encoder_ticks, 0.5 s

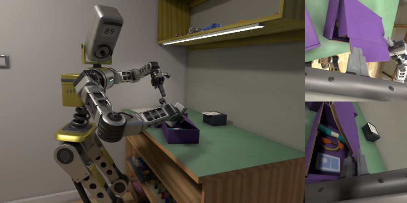R joints 47 53 -59 109 -72 28 -106, 477 -64 136, 36 88 -30, 55 6 83, 7. L joints 84 65 -66 127 96 -69 -104, 400 140 221, 31 -52 -79, 12 -81 58, 0. Torso joints 359. Base. Camera 325 -1144 400, 1 99 -17, 100 0 2
2587,2656,1380,3292,1231,2369,846,7,3001,2789,1293,3496,3145,1267,860,0,359,0,0,2048

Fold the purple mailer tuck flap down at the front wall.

2583,2654,1382,3287,1237,2371,841,6,3102,2401,1205,3340,3049,1115,1041,0,360,0,0,2048
